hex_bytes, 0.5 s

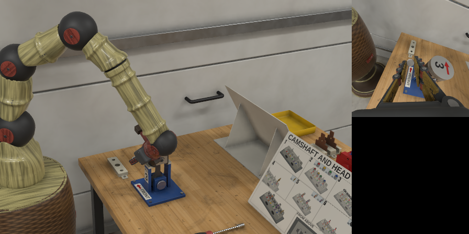R -116 921 1544, -35 63 70, 74 -27 62, 22. Base. Camera 1092, 1 44 90, 100 -2 0

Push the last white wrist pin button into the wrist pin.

62785661D763B2FB48E80800800800
